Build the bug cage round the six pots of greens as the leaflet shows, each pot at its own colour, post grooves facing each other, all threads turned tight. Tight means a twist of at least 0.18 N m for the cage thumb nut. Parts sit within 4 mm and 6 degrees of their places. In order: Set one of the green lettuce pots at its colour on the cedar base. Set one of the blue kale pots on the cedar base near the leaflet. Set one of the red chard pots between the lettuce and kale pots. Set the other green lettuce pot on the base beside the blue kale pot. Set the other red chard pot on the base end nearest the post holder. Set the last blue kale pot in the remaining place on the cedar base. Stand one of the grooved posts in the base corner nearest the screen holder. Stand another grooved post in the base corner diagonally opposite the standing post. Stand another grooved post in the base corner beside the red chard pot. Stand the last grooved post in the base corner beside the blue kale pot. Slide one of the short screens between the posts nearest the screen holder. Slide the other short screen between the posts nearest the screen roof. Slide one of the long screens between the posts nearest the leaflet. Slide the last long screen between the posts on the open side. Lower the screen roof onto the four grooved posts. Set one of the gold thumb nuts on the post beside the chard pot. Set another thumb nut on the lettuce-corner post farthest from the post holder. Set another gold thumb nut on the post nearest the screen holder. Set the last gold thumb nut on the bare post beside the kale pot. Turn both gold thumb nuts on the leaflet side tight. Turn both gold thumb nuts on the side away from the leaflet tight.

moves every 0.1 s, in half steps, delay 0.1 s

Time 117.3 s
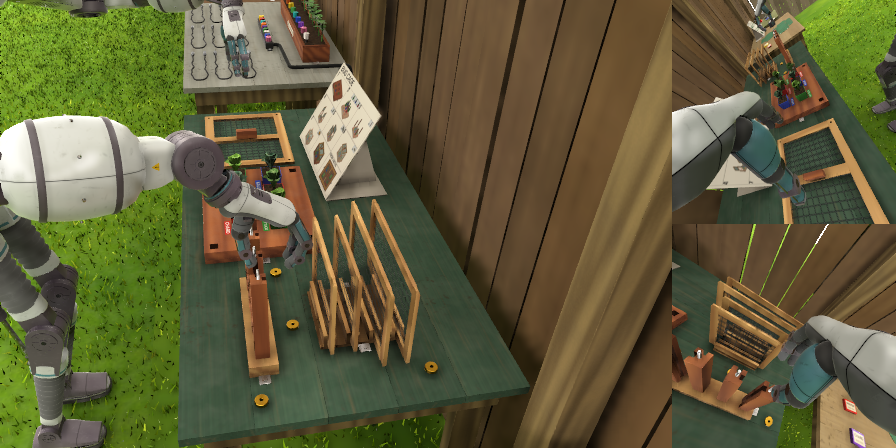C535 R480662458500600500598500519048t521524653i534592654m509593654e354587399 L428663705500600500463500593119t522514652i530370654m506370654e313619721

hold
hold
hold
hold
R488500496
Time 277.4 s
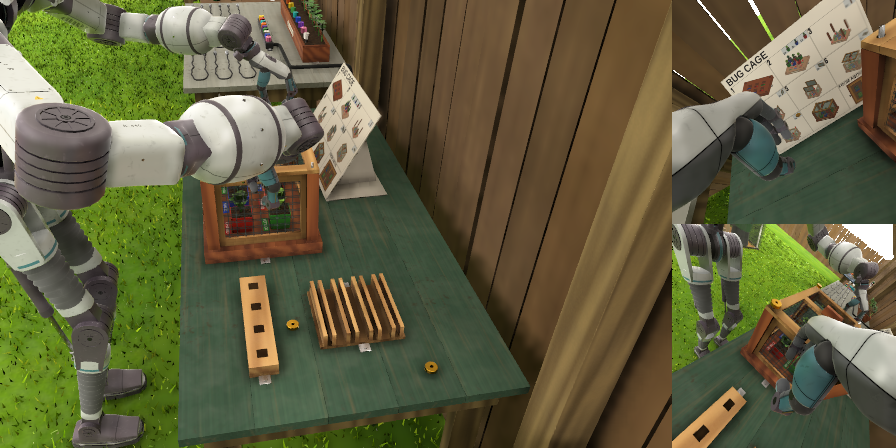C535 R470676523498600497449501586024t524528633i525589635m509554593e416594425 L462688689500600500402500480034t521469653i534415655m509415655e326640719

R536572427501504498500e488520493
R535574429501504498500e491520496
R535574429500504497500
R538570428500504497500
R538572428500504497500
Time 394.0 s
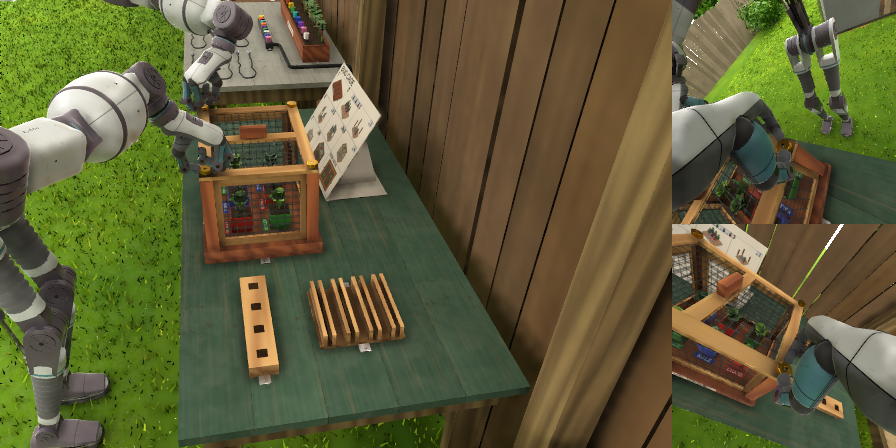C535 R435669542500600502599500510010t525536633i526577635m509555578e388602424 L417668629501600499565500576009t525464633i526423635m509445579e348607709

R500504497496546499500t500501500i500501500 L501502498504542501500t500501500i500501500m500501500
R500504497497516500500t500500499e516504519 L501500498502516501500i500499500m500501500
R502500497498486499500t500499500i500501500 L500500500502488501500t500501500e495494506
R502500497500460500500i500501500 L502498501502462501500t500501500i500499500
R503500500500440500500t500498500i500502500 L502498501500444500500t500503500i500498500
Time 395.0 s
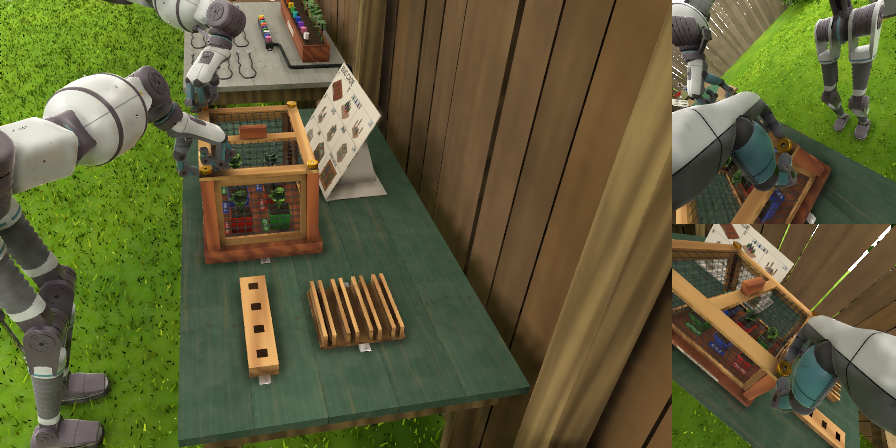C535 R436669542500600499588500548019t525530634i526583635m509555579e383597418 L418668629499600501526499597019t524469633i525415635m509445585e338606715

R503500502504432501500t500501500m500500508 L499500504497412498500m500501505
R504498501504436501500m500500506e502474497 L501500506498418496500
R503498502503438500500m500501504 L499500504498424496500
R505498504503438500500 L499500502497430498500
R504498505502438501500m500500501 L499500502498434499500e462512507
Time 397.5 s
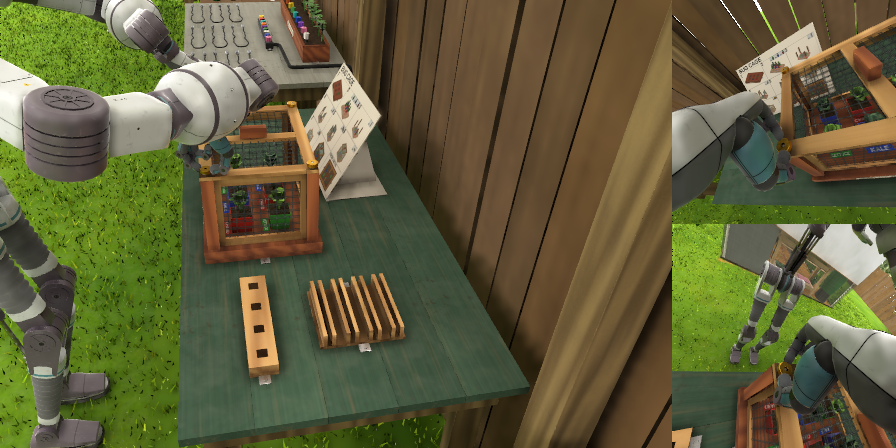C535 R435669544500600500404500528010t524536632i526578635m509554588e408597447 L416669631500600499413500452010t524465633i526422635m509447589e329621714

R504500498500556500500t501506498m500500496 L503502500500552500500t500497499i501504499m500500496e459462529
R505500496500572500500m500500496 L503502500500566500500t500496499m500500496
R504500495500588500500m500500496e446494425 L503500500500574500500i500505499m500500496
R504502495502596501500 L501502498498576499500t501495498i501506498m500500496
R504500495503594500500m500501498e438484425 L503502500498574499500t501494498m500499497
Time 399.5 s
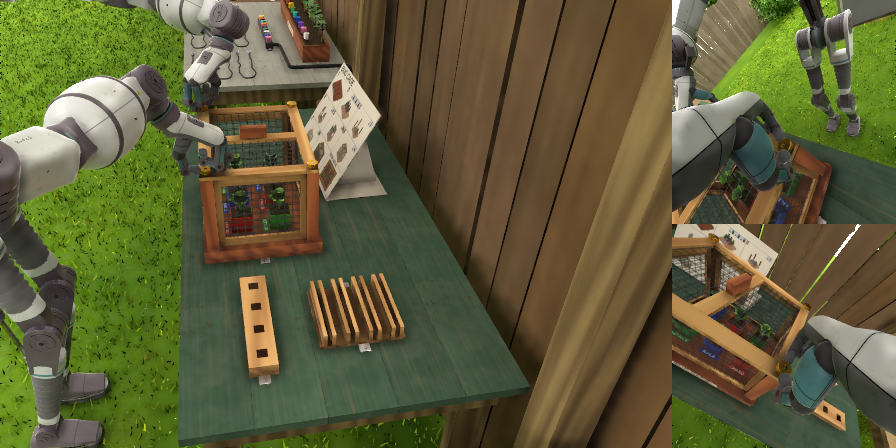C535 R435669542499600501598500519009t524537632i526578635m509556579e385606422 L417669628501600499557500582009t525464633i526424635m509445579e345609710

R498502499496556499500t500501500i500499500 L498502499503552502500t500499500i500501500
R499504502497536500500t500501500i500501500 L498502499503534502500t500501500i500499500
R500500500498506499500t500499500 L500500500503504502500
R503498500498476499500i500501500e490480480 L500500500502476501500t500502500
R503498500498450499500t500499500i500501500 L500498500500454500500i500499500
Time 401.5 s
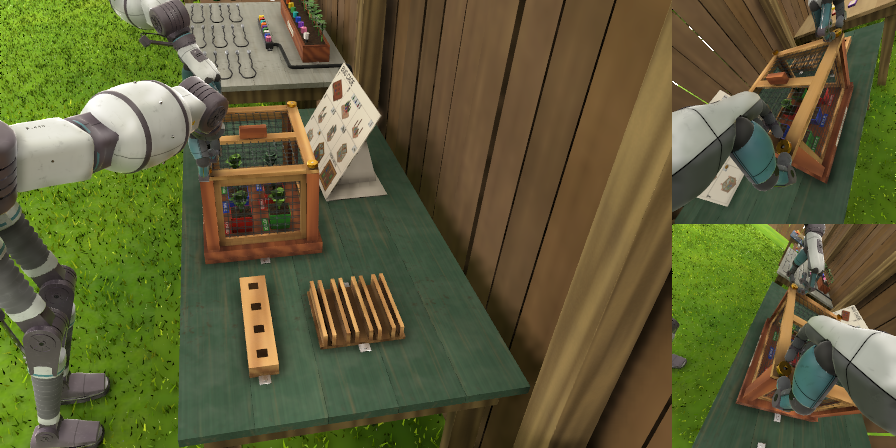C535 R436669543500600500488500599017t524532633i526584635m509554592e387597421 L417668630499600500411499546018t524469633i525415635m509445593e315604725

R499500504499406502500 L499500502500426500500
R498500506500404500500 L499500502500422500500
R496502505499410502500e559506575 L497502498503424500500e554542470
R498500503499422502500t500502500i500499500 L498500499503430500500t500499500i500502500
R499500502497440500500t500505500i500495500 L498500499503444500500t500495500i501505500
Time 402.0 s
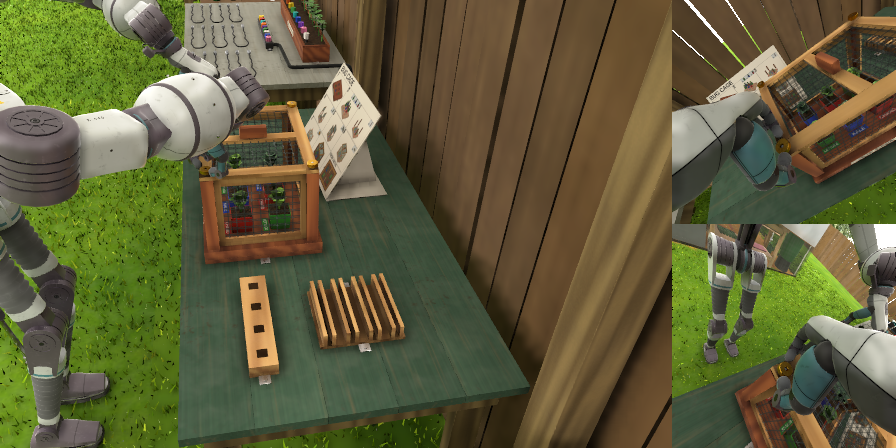C535 R435669544500600501418500557017t524532633i526584635m509554592e401601439 L416669630499600498402499479018t524469633i525415635m509445593e322613720

R496506502497456500500 L498504499503460500500i501505500
R497504500497476500500i500495500 L498502499503478500500i501505500
Rt500502500i500501500 Lt500503500i501505500
Rt500499499i500499499 Lt500502499i500501499
R500500500500500500500t501501498i501496498m500500497 L498502499502500501500t500498498i500502498m500500498
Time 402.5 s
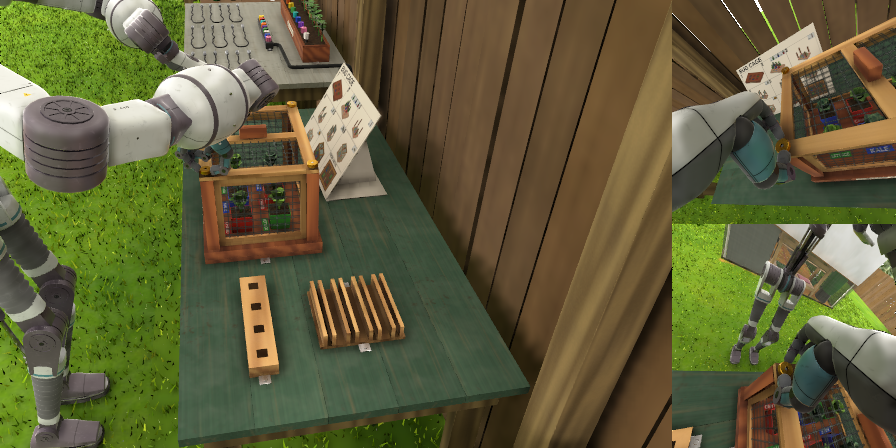C535 R435669544500600500404500527011t524536634i526580635m509554592e407601447 L416669630500600499413500450012t524465633i527421636m509445593e329619715

Rt501503498i501493498m500499496 Lt500495498i500504497m500501496
Rt501504498 Lt500497499i500503498
R500500500500502500500t500506498i501494498m500500496 Lt500497500i501505499m500500496
R501500498500512500500t500506499i501494498m500500496 L500500500500512500500t500497499m500500496
R503500500500528500500m500500496e488494479 L502500501500526500500t500496499m500500496
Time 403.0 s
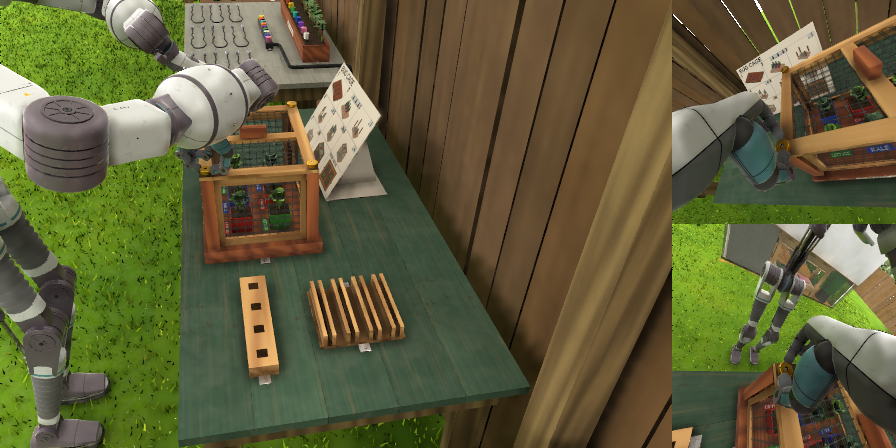C535 R435670544500600500404500527009t524537632i526578635m509554588e407601447 L416669630500600500413500450010t524464632i526422634m509446588e330619714

R503500500500548500500i501493498m500500496 L502500501500544500500t501495498i501506498m500500496e464466528
R503500500500564500500m500500496 L502500501500560500500m500500496
R502500497500580500500t501505498m500500496 L503500500500572500500t500494498i501507497m500500496
R504500495502592501500e441490422 L503500500498578499500m500500497
R504500495502596501500m500501498 L503502500497576500500m500499497
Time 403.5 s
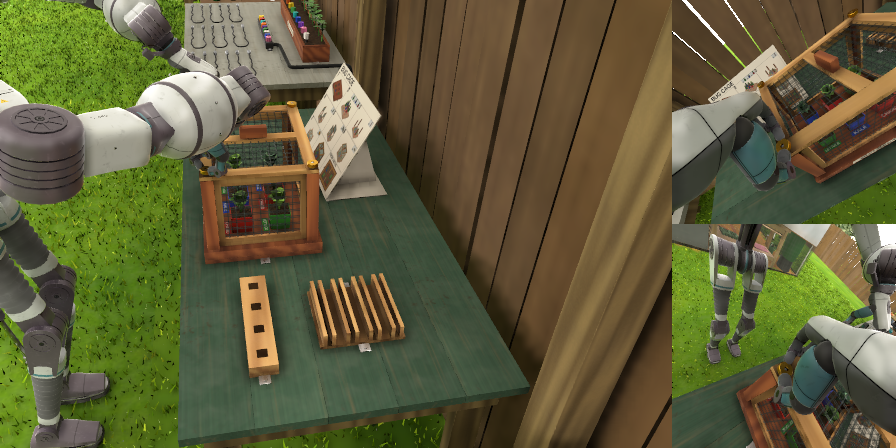C535 R435669544500600499428501569009t524537633i526578635m509554581e399601436 L416669630499600501400499493009t525464632i526423635m509446582e321611721

R504500495502592501500 L504502501497572500500
R504502495503586500500 L504500501497568500500
R504502495501580498500e454478451 L504500501497568500500e497470508
R502502494501572498500 L503500500497568500500
R502502494503568500500 L504500501498566499500
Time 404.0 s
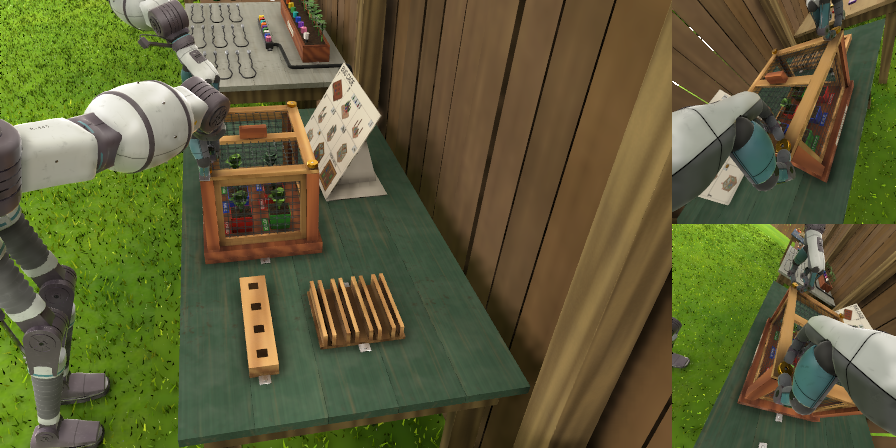C535 R436669544499600499502501600009t524537633i526578635m509555579e386596420 L417669630499600501418499557009t525464633i526423635m509445579e316603725

R501502496503564500500e468516476 L504502498497568500500
R499502494501562498500 L502502497499570502500
R500504493500564500500 L504502495499576502500
R501502496498564499500 L502502497500582500500
R499504494498566499500 L502502497502588501500
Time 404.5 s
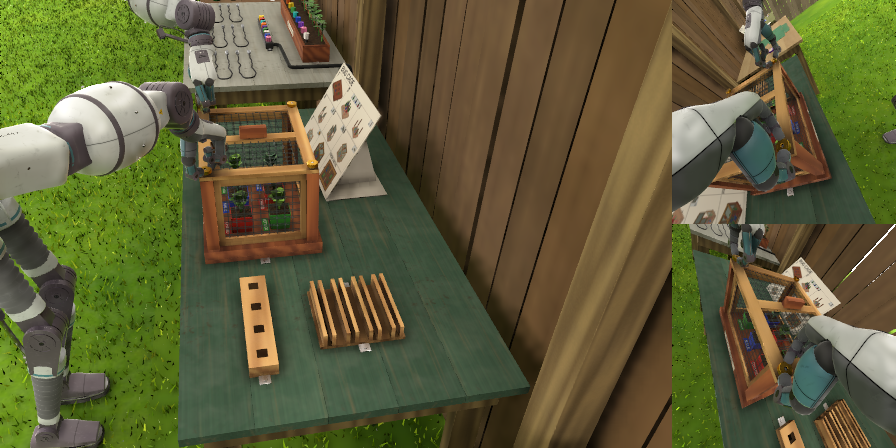C535 R436669543499600501559500581009t524537632i526578635m509555579e379598415 L417669629500600500469500595009t525464632i526423635m509445579e324603722

R499504494498570499500 L501502496500594503500e585512458
R499504494498578499500 L502502494500596503500
R499504494498584499500 L501502496502596501500
R498504496497582500500 L498502496503588502500e580502452
R498504496496578499500t500505499i501494498m500501499 L498502496503576502500m500499500
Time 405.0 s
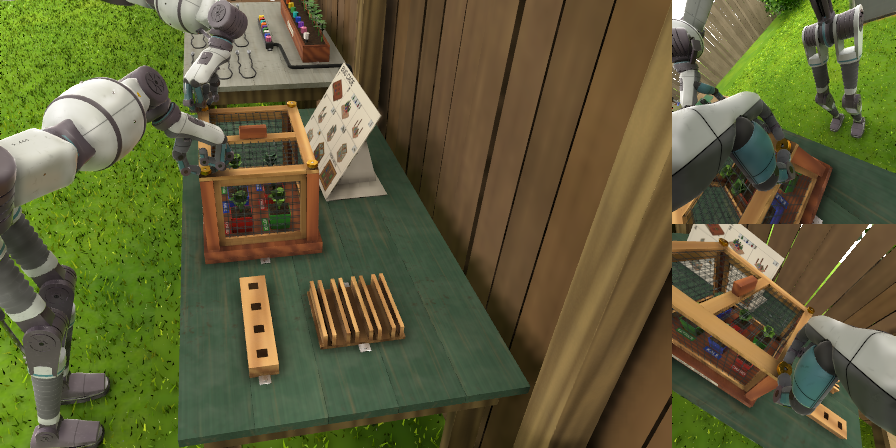C535 R435669542500600502597500525009t525537632i526577635m509555579e383607421 L417669629501600499552500585009t525464632i526423635m509445579e344607712

R498504496496564499500t500502499i500498499e542534558 L500500497503560502500t500498499i501503499
R498504496496544499500t500501500i500501500m500499500 L501500498502542501500t500501500i500499500m500501500
R500502497497516500500t500500499m500499501 L501500498502516501500m500501500
R501502498497486500500t500499500i500501500 L500498500502488501500t500501500
R501500498497458500500t500499500i500501500 L500496500502462501500t500502500i500499500
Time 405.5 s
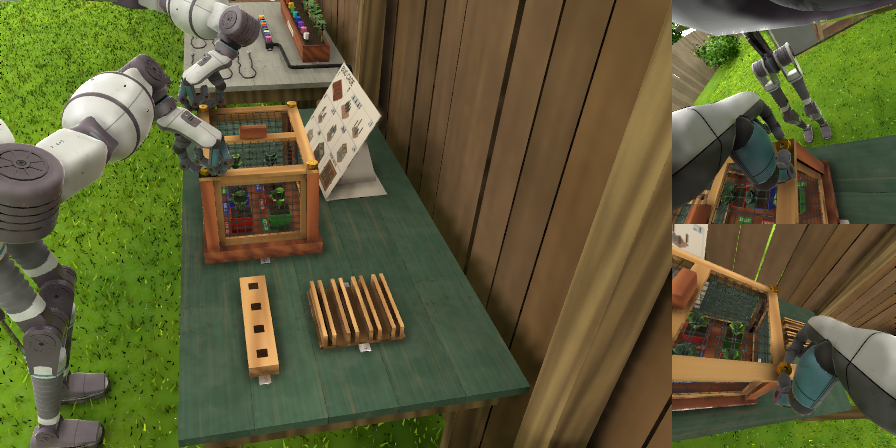C535 R435669542501600501597500477011t525536633i526579635m509555579e391614432 L417669628500600500585500553011t525464632i526421635m509445579e355607704

R503500500500438500500t500498500i500502500 L502498501500442500500t500503500i500498500e458498531
R503500500502424501500t499495501i499504500 L502500501500426500500t500504500i499496500
R503498500502416501500t499495501e455450440 L502500504500414500500i499495500m500500504
R502498501503416500500t499497500i499503500m500500502 L502500504498406499500t499501501m500500507
R503498502504420501500t500501500i500502500m500499507 L501500506497404498500m500501510e409486550
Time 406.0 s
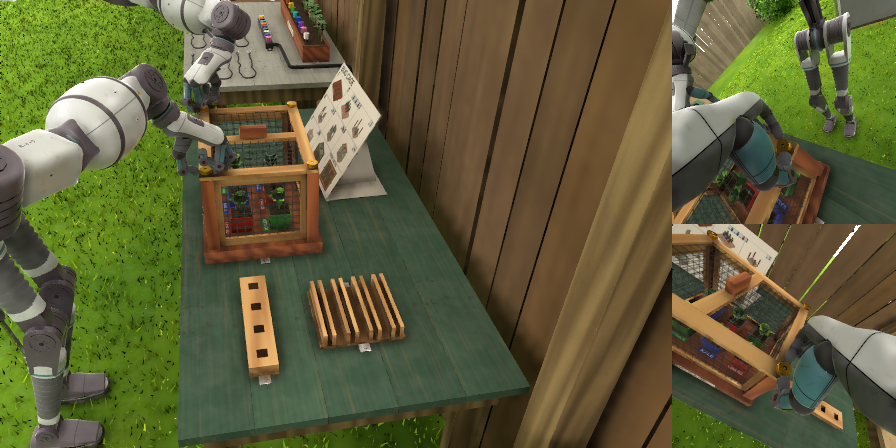C535 R435669542500600499594500534018t524531633i526582635m509555580e383606420 L417669628499600502543499590017t525469632i526417635m509445580e343606712

R503498502504428501500m500500507 L499500504497406498500m500501509
R503496502504432501500m500500508 L499498504497412498500m500500506
R502500501503434500500m500500507 L498502503497418498500m500499503
R503500502503436500500e512480504 L499502502498424499500m500499502e446482523
R502500504502438501500 L499500502498428499500
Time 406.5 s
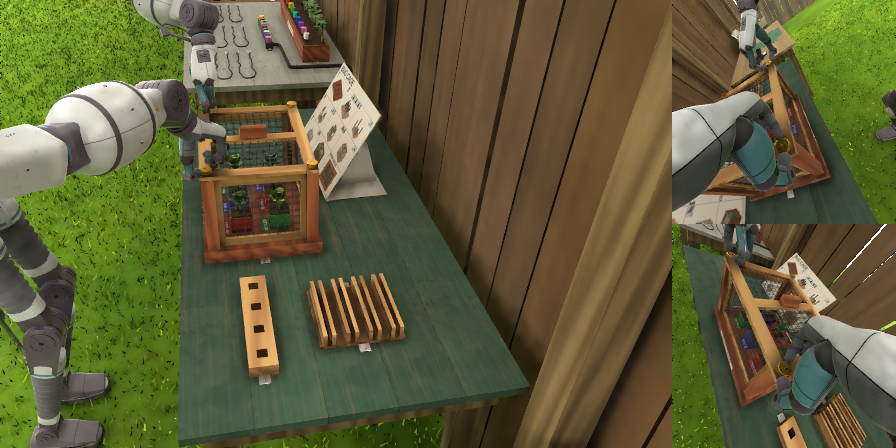C535 R436669543500600500553500585018t524531633i526584635m509554590e379598415 L417669630499600501461499592018t524469633i525416635m509446592e323603722

R504498505502436501500 L500498503500432497500e461512509
R502500504502432501500 L498500503500434497500
R502500504502428501500 L498500503500432497500
R499500504502422501500 L499500502500432497500
R498500506502414501500e553516556 L498502499501432498500
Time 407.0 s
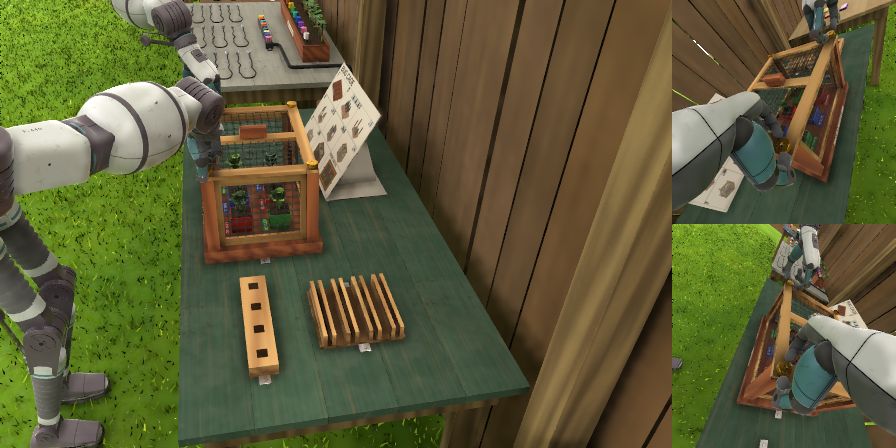C535 R436669543501600500494500600018t524531633i526584635m509554592e385598420 L417668630499600500413499550018t524469633i525416635m509445593e315604725

R498500506499408502500 L497500500501428498500
R501498506499402502500 L499500502501424498500
R498500506500406500500e564508579 L497500500501424498500
R496500505500416500500 L497500500503426500500
R498500503499432502500t500504500i500497500 L497502498503438500500t500496500i500504500
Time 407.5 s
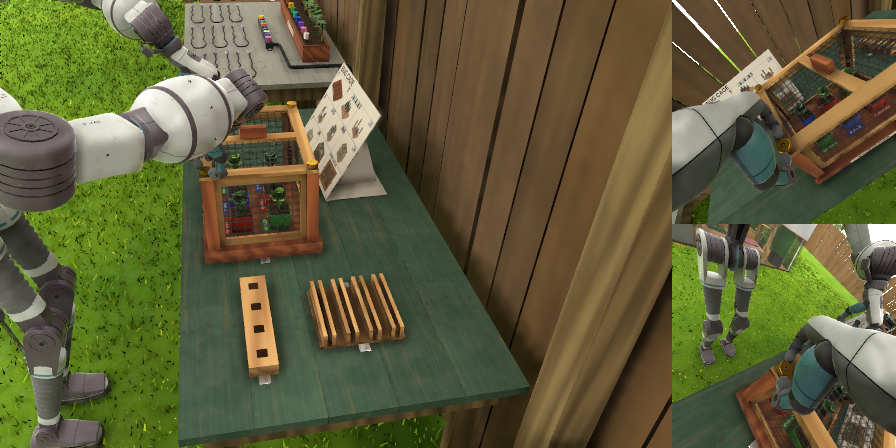C535 R435669544500600501422500562018t524531633i526584635m509554592e400602437 L416669630500600499401499485018t524469633i525416635m509445593e320614720

R499502502499450502500t500505500i501495500 L500502497503454500500t500495500i501505500e544528470
R499502502497468500500 L498502499502472501500i501505500
Ri500498500 L498502499502488501500i501505500
Ri500501500 L498502499t500503500i500505500
Rt500498499i500498499 Lt500502499i500501499
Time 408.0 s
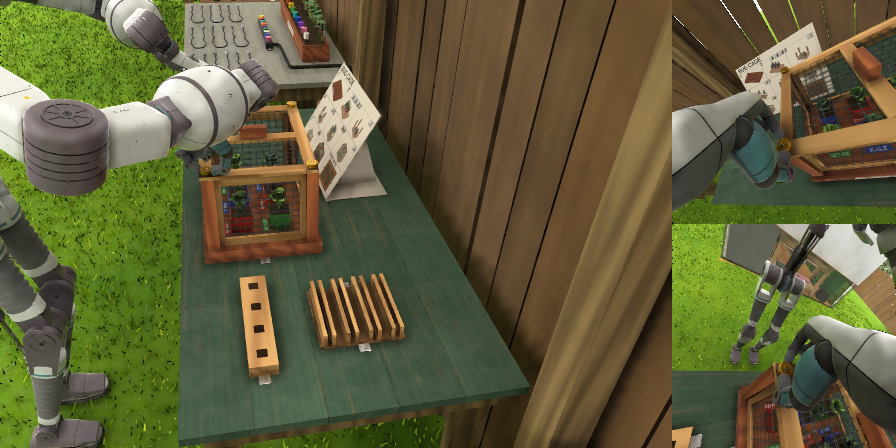C535 R435670544500600500404500527011t525536634i526581635m509554592e406602447 L416669630500600499413499450011t524464633i526421635m509445593e329620714

Rt500500498i501495498m500500498 Lt500498498i500503498m500500497
Rt500503498i501493498m500499496 Lt501494498i501505497m500501496
Rt500505499i501494498
R501500498500506500500t501505499i501493498m500500496 L500500500500506500500t501494499i501507498m500500496
R501500498500520500500t501506499m500500496 L502500501500520500500m500500496
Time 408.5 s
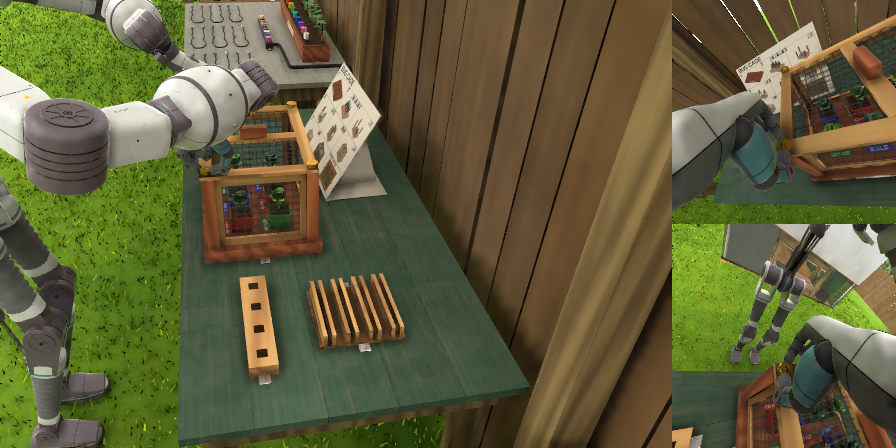C535 R435670544500600499404500527010t524536632i526578635m509553589e407602447 L416669630500600499413499450009t524464632i526423634m509446589e329620714

R503500500500540500500i501493498m500500496e480496466 L503500500500536500500m500500496
R503500500502558501500t500505498m500500496 L503502500500554500500t500493498m500500496
R504500498502576501500m500500496 L503502500500568500500m500500496
R505500496500590500500m500500496e444490424 L503502500500576500500m500500496e449452532
R504502495500596500500 L503502500498576499500
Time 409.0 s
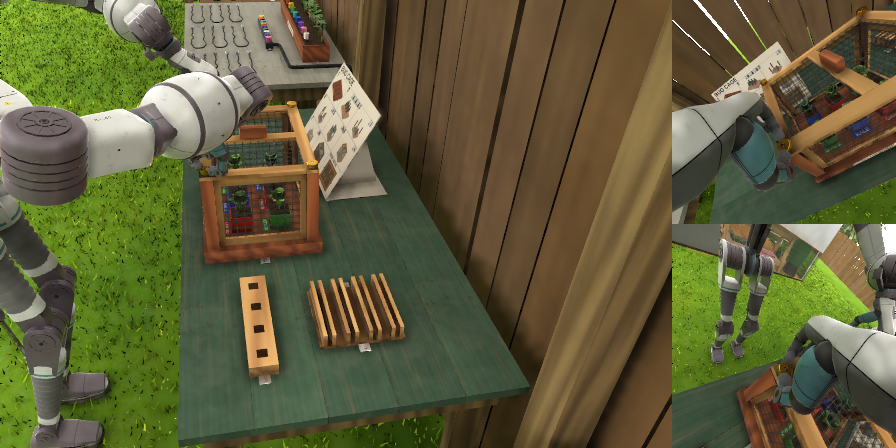C535 R435670544500600499423500564009t524537633i526578635m509554583e400602438 L416669630499600500401499488009t524464633i526423635m509446583e321614720

R504500495503594500500m500501498 L503502500498572499500t501494498i501507497m500499497
R504502495503588500500e443482436 L503502500498570499500
R504502495503580500500 L503502500497568500500
R502500494503574500500i501493497m500502499 L503502500497566500500
R502502494503570500500 L503502500497566500500
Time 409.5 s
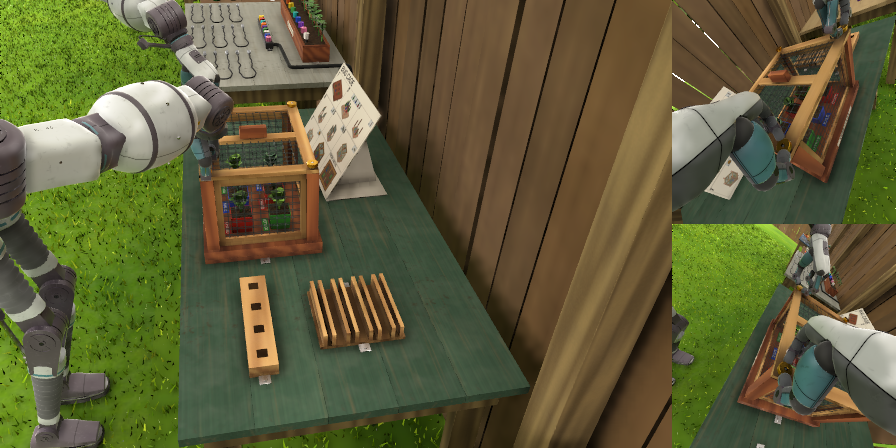C535 R436670544499600499496501600009t524537632i527578635m509554579e386598421 L417669630500600501415499553009t524464633i526423635m509445579e315605724

R501502496501566498500e467508474 L503502500499568502500
R501502496501564498500 L504502498500570500500
R500504493501564498500 L502502497500574500500
R499502494500564500500 L502502497500580503500e558510478
R499504494500566500500 L502502497500586503500
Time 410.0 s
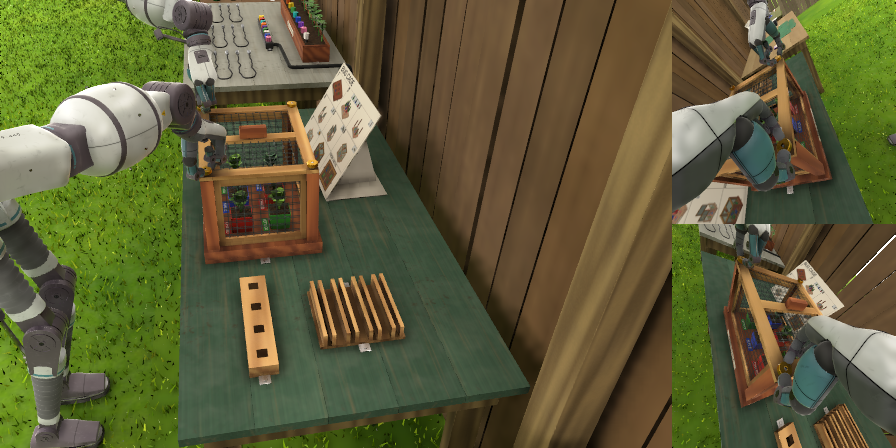C535 R436669543500600500555500584010t524537632i526578635m509556579e379599415 L417669629501600501464500593009t525464633i526423635m509445579e322604722

R499504494498568499500 L501502496500590503500
R499504494498574499500 L499502494500594503500e585514455
R498504496498582499500 L498502496502596501500
R496504495498584499500 L498502496502592501500
R498504496497580498500 L500502497503582502500e573500454
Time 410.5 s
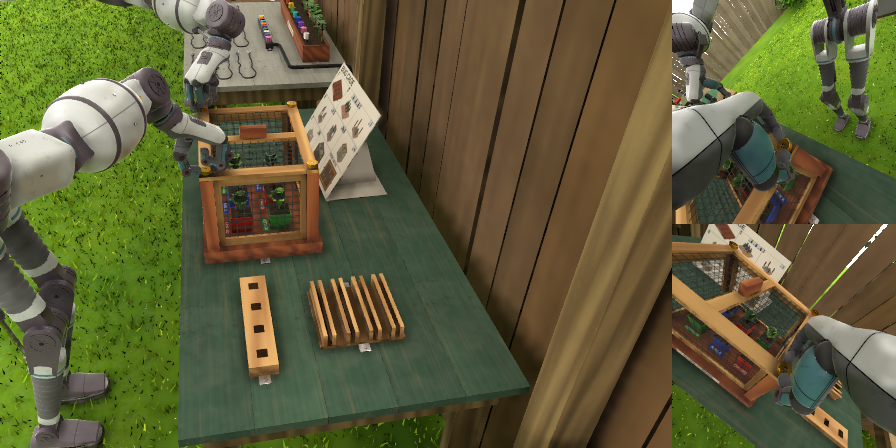C535 R435669542499600501595500531010t524537632i526578635m509556579e382607420 L417669629501600499546500589009t525464633i526423635m509445579e342608713

R497504498496570499500t500503499i500496498 L500502497503566502500t500496499i501504499
R498504499497554500500t500501500i500499500 L498502499503550502500t500499500i500501500
R500504500497530500500t500499500i500501500 L500500500503528502500t500501500i500499500
R500502500498498499500i500501500 L500500500503498502500
R503500500498470499500t500499500i500501500 L500498500502472501500t500501500i500499500
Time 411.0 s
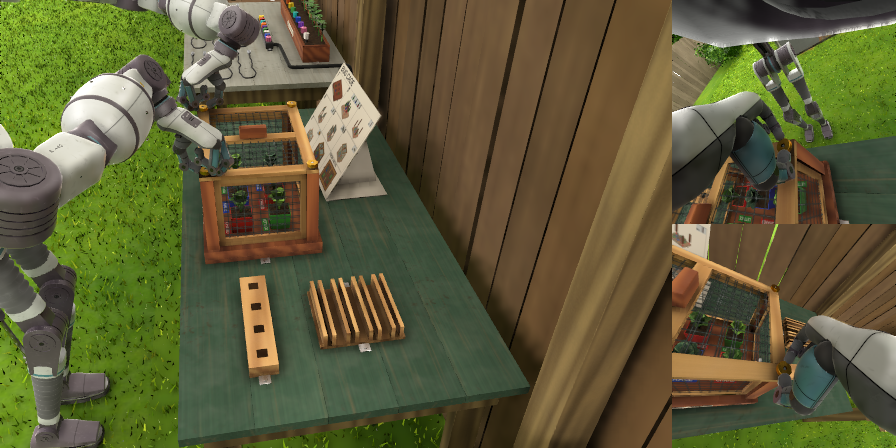C535 R435669542500600501597500477011t524536632i526578635m509556579e391616432 L416669628500600499585500553010t525464633i526422636m509445579e355608704

R503500500498446499500t500498500i500502500e472464454 L500498500500450500500t500502500i500499500e463496527
R503500500500430500500t500496500i500504500 L502498501500434500500t500505500i499496500
R502500501502418501500t500495501 L502500504500418500500t500505500i499494500m500501506
R502498501503416500500t500497500i499503500m500499502 L502502504498408499500t500502500m500500507e417494548
R502498501504420501500t500500501i499502500m500499507 L501500506498404499500t500499500m500499509
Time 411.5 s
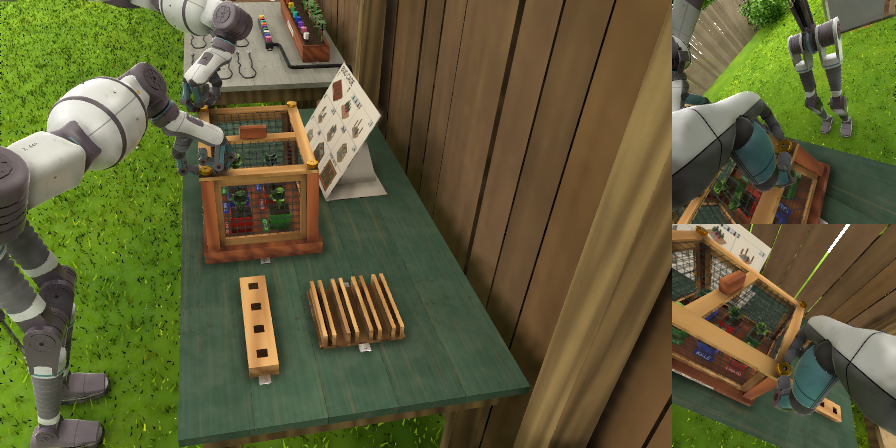C535 R435669542500600499596500528018t524532632i526582635m509556579e383608421 L417669628499600501549499587017t525469633i526418636m509445580e344608711

R503498502504426501500m500500507 L501498506497406498500m500500508
R503500502504432501500m500500507e490466483 L499502504497410498500m500501506
R503498502504434501500m500500507 L500500503497414498500m500501504
R504498501504436501500m500499506 L500498503498422499500
R503500502502438501500m500499504 L498500503498428499500e453482520
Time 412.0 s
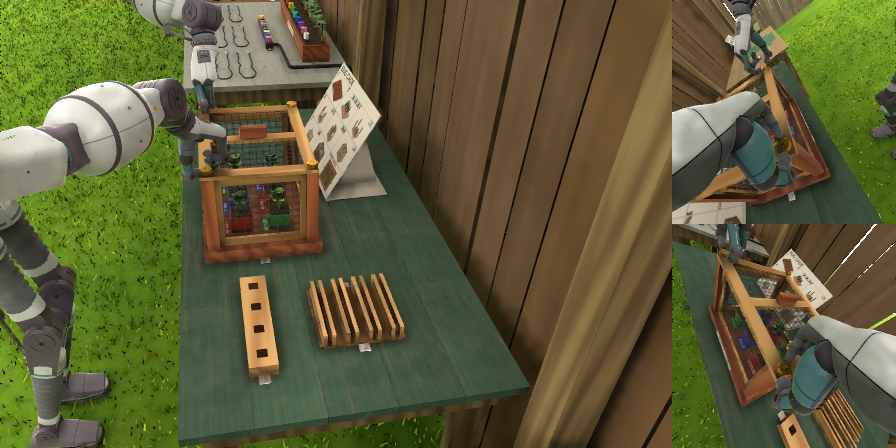C535 R436669543500600499557500582018t524531633i525584635m509555588e379599415 L417669629499600501467499594017t525468633i525415636m509446592e324604722

R502500504502436501500 L499500502498430496500
R502500504502434501500m500500501 L499500502500432497500e465518507
R499500504502430501500 L496500502498434499500
R499500504502426501500 L498500503500432497500
R501498506502418501500 L499498502501430498500
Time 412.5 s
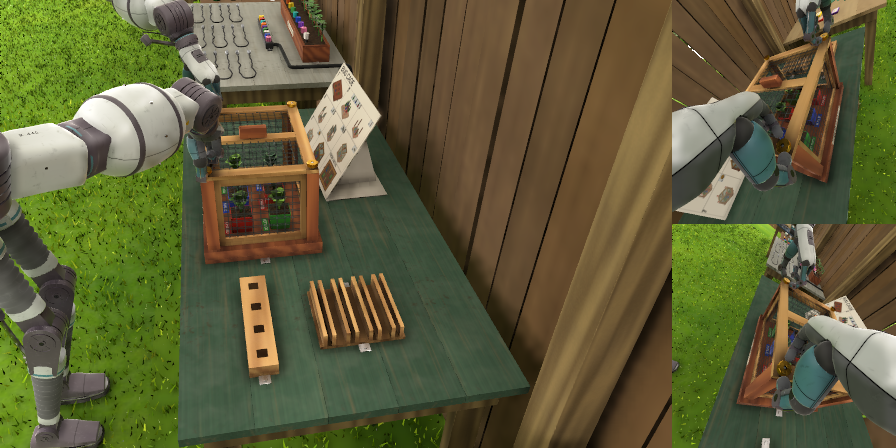C535 R436669543500600500499500600018t524531633i525584635m509554593e384599420 L417669630498600500416499555017t525468633i525415636m509446593e314605724

R499500504499412502500e560514564 L498502499501430498500
R498502506499406502500 L499502502501426498500
R498500506499404502500e565508580 L499500502501422498500
R496500505499412502500 L497498500503426500500
R498500503500424500500t500502500i500498500 L497500498502434501500t499498500i500503499
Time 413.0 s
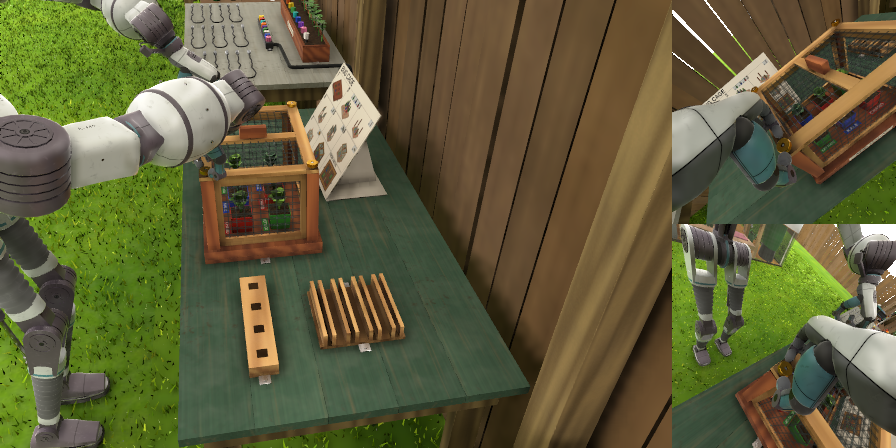C535 R435669544500600501426500567018t524531633i525584635m509554593e399603436 L416669630500600499401500490017t525468633i525415636m509446593e319614721

R497504500499442502500t500505500i501495500 L497504498502448501500t500495500i501506499
R497504500497462500500e524496538 L498504499503464500500i501505500
R497502500497480500500i501495500 L498502499503480500500t500497500i501505500
R499500502t500502500i500501500 L498502499t500503500i501504500
Rt500499500 Lt500502500i500501500
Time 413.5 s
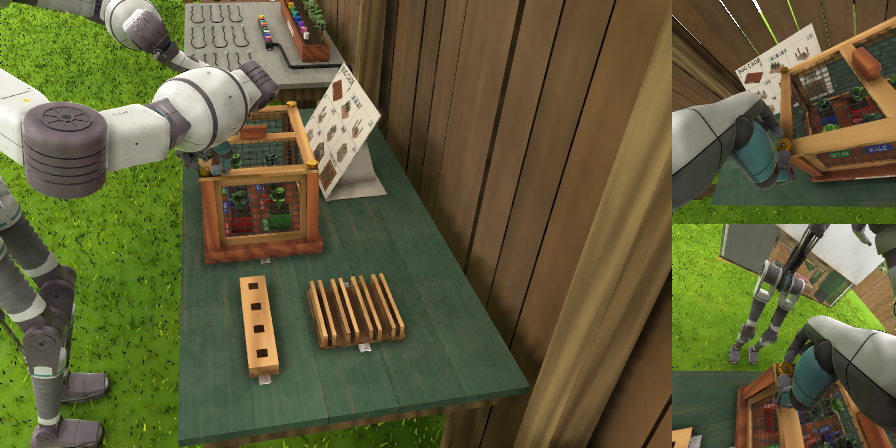C535 R435669544500600500404499527011t524536634i526580635m509554593e406603447 L416669630500600499413500450011t524464633i526421635m509446593e328623714

Rt500499499i500497499m500500499 Lt500499499i500502499m500500498
Rt500502498i500494498m500500496 Lt500495498i500505497m500501496
Rt500505497i501492497 Lt501494498
R500500500500504500500m500500496 L500500500502504501500t500494498i501507498m500500496
R501500498500516500500t501505499i501493498m500500496 L500500500502516501500m500500496
